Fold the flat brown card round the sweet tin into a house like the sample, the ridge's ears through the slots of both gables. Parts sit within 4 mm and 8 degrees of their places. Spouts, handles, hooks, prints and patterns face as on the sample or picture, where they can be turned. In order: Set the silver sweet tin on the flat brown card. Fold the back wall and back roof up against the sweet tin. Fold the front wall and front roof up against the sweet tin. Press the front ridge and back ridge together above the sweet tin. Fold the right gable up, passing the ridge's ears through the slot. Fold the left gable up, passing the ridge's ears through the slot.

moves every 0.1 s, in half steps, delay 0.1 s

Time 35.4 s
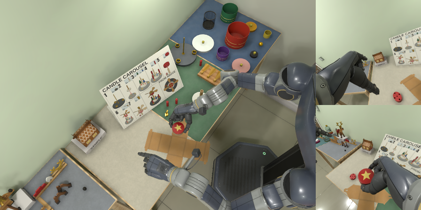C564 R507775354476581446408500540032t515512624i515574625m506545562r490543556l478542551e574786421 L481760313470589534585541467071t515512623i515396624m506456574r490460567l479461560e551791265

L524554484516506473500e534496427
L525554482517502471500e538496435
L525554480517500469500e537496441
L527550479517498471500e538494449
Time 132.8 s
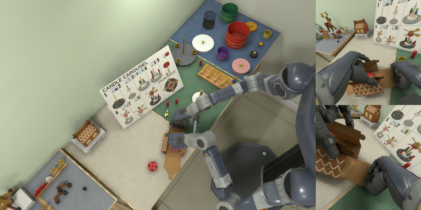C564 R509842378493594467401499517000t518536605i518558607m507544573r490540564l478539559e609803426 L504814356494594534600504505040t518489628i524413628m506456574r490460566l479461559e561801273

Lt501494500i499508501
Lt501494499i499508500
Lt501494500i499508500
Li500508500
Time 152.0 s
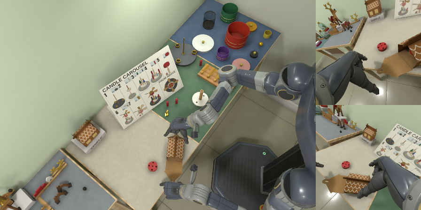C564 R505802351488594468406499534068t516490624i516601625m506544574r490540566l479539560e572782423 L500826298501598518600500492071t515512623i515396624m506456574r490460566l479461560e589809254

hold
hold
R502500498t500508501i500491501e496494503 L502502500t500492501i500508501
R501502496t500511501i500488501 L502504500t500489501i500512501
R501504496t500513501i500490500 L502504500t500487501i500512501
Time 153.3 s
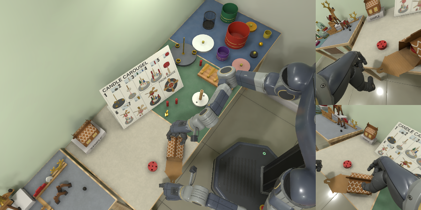C564 R505805348488594468406500535025t515519624i515574626m506544574r490540566l479539560e571782421 L500830298502598518600500491024t516480607i516426608m506456574r490460566l479461560e591810255

R503510493500502500500t500510500i500494500 L502510498498502500500t501494500i501505500
R503512493t500504500 L500512498i501505500
R501514494t500505499i501492498m500500499r500500499l500500499 L500512498t500498500i500501500
R501512496t500502500i500498500m499500500r500501500l500501500 L500510498t500502499i501506498m500500499r500500499l500500499
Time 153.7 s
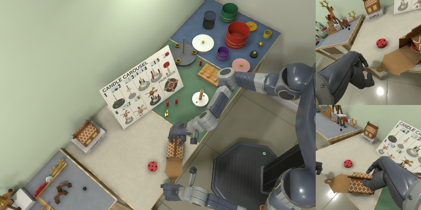C564 R504807346487594468407500536010t515529625i515564626m506544574r490540566l479539560e571783419 L500833297502599517599500490010t517470607i518435608m506456574r490460566l479461560e592810256

R502510498t501505499i501494499m500500499 L500508498t500501500i500502500m500500501r499500500
R502510498t501512497i502490497m500500497r500501498l500500498 L502508498t500499499i500503499m500501500
R502510498t500501500i500501500m500500501r500499500l500499500 L502508498500502500500t501490496i501508496m500500498r500499498l500500498
R502510500i499505501m500500501r500499501 L500508500t500499500i500501500m500499500r500499500l500500501
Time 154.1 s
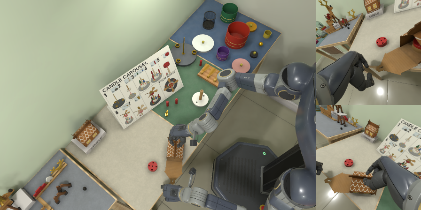C564 R504810345487594468407500536001t516534623i516556624m506544573r490541566l479540559e571785419 L499835297502599517599500490008t517471606i518439607m506457574r490460566l479461559e593811256

R502508502 L500506500t500500501i499497501m500499501r500500501l500500501e499498494
R502506502 L502506500m500500502e501498494
R502506502 L502506498
R502506500 L502504500
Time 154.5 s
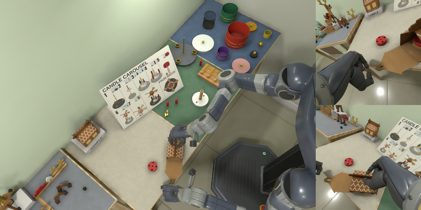C564 R504812345487594468407500536005t515533624i516561625m506544574r490540566l478538559e572786419 L499837296502599517599500489006t517468606i518439607m506456574r490460566l478461560e593811256

R502504500 L502502500
R502504500 L502502500
Re498496502 L500502500
hold
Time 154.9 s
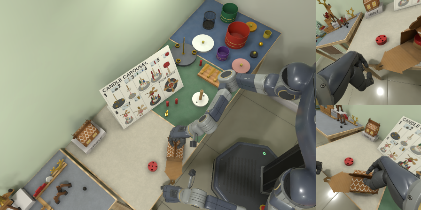C564 R504814345487594468407500536005t515532624i516561625m506544574r490540566l478538559e573786419 L499838296502598517599500489006t517468606i518438607m506456575r490460566l478461560e594811256

hold
hold
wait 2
L504498501
hold
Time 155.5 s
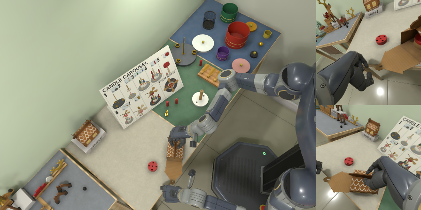C564 R504814345487594468407500536005t515532624i516561625m506544574r490540566l478538559e572786419 L499838296502598517599500489006t517468606i518438607m506456575r490460566l478461560e593811256

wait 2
Rt500505500i500496500
hold
Ri500495500
Rt500504500i501495500
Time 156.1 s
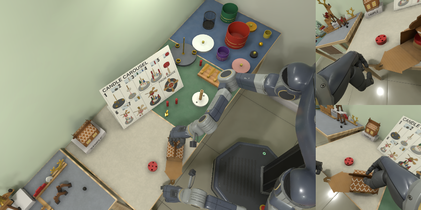C564 R504814345487594468407500536001t515535624i516558625m506544574r490540566l478538559e572786419 L499838296502598517599500489006t517468606i518438607m506456575r490460566l478461560e594811256

Rt500504500i501495500
Rt500504500i501495500
Rt500504498i500494498r500500499
Rt502517493i503483492m500500498r500500498l501501498
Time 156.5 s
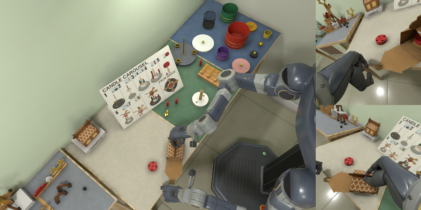C564 R504814345487594468407500536000t515539625i517554626m506544574r490540566l478538559e572786419 L499838296502598517599500489006t517468606i518438607m506456575r490460566l478461560e594811256

Rt504528486i506472484m500500497r500500497
Rt504531483i506471482m500500497r500500497l501501497
Rt504531484i505471483m500500497r500500497
Rt505530485m500500497r500500497l500500498
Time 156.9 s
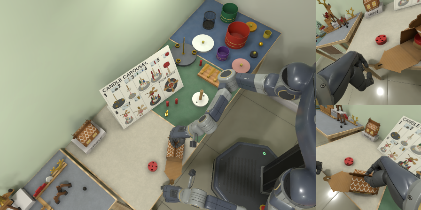C564 R504814345487594468407500536000t515541623i517552625m506544572r490540564l479539557e572786419 L499838296502598517599500489006t517468606i518438607m506456575r490460566l478461560e594811256

R502496502t505529485m500500497r500500497l500500498
R502492502m500500497r500500497l500500498
R502486500
R502482500m500500497r500501497l500501498
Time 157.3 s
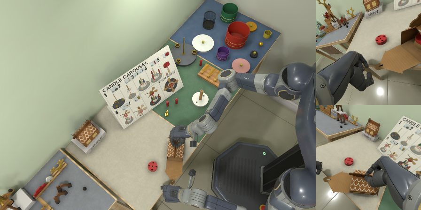C564 R504813345487594468407500536000t514541623i517552625m506544568r490540560l479540555e572785419 L499838296502598517599500489006t517468606i518438607m506456575r490460566l478461560e594811256

R502480500
R502478502m500500497l500501498
R502480502
R502486500t506529485m500501498r500501499l500501498
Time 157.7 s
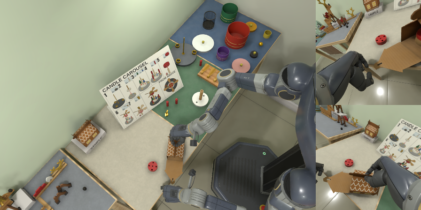C564 R504809345487594468407500536000t514541623i517552625m506544565r490541558l478541552e571784419 L499838296502598517599500489006t517468606i518438607m506456575r490460566l478461560e594811256

R502490500
hold
Rr499501499
hold
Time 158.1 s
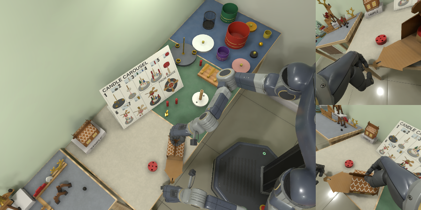C564 R504807345487594468407500536000t515541623i517552625m506545563r490541557l478542551e570783419 L499838296502598517599500489006t517468606i518438607m506456575r490460566l478461560e594811256

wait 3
R502500502
hold
hold
R502498502
hold
L502500502500502500500
L500504510500504500500
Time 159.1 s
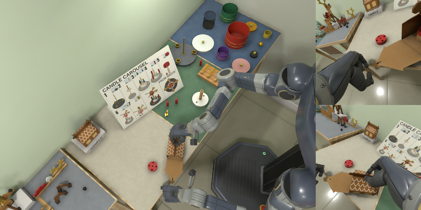C564 R505807345487594468407500536000t515541623i517552625m506545563r490542556l478542551e570783419 L499838296502598517599500489006t517468606i518438607m506456575r490460566l478461560e594811256

L499510520500506500500
L502508524
L504504524
L504500524
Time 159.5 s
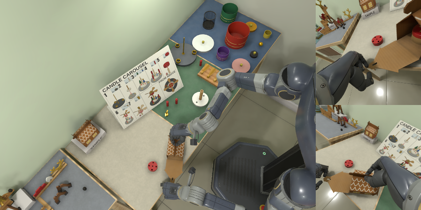C564 R504807345487594468407500536000t515541623i517552625m506545563r490542556l478542551e570783419 L499840300503598517599500486006t517468606i518438607m506456575r490460566l478461560e593811256

L503498520
R502506500 L504498511
R502514500
R502516502e505502503
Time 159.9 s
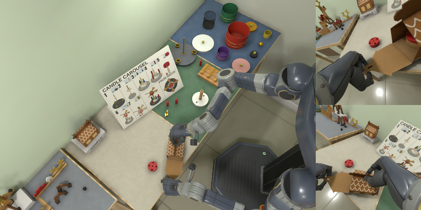C564 R505809345487594468407500536000t515541623i517552625m506545563r490542556l478542551e571784419 L499840304503598517599500486006t517468606i518438607m506456575r490460566l478461560e592811258

R502516502 L502496500
R500516500 L501486504504504497500
R502518500 L502474510507506495500
R502514500t507529485r500501500 L502466514509508492500
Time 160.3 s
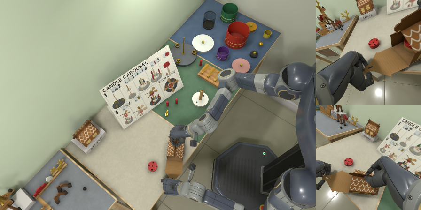C564 R504812345487594468407500536000t515541623i517552625m506545563r490542556l478542551e572785419 L499838304504598519599499484006t517468606i518438607m506456575r490460566l478461560e591810257

R502508502 L503460518509512490500
L503460520508514486500
L504462524507514483500
R502500500 L505466530505514479500
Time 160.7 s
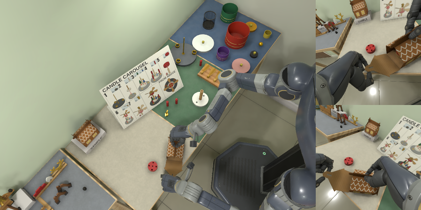C564 R504814345487594468407500536000t515541623i517552625m506545563r490543556l478542551e573786419 L500830309515596524596491475007t517468606i518437607m506456575r490460566l478461560e582806252

L504470536504514477500e431462487
L504476538504508475500
L507482539502502473500
L507490541502496475500
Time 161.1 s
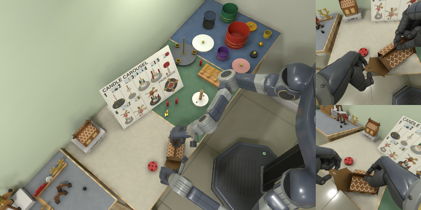C564 R505814345487594468407500536000t515541623i517552625m506545563r490543556l478542551e573786419 L502824317535590525591474467007t517468606i518437607m506456575r490460566l478461560e568799250

L507496539502490477500
L507498531503486481500
L506500521502486489500
L504500510501492496500
